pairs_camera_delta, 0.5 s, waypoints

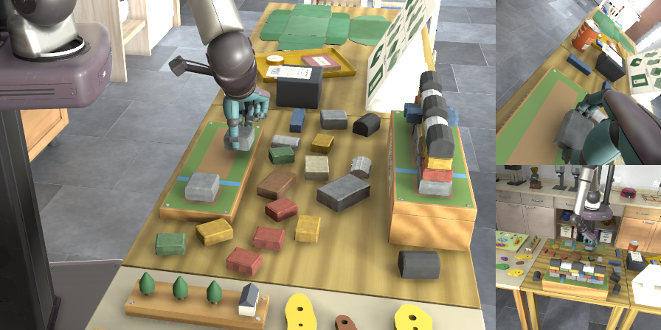R -16 -57 1248, 1 87 49, 22 -48 85, 50, tips 15 13 124, 24 78 125, 7 78 125, -10 43 56, -22 41 51. Base. Camera 627, 0 -87 -49

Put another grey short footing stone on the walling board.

position x=-37 y=+6 z=-5 rotation rx=+0.0 ry=-2.1 rz=-0.6 grip=-15 thumb thumb_x=+2 thumb_y=+32 thumb_z=-8 index index_x=-2 index_y=-16 index_z=-3 middle middle_x=-1 middle_y=-17 middle_z=-5 ring ring_x=+0 ring_y=+1 ring_z=+0 little little_x=+0 little_y=+0 little_z=+0 | base forward=+0 left=+0 turn_left=+0.0
